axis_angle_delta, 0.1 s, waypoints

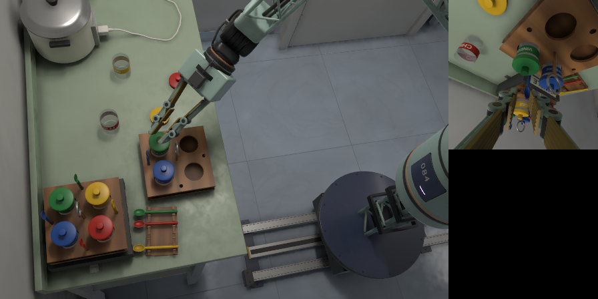R 909 -233 171, 67 42 -62, -57 82 -7, 25. Camera 966 273 1267, -18 -36 -92, -97 20 12

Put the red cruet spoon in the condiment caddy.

position: 0.7 3.2 1.0; rotation: -0.66 0.49 -0.57 14.4
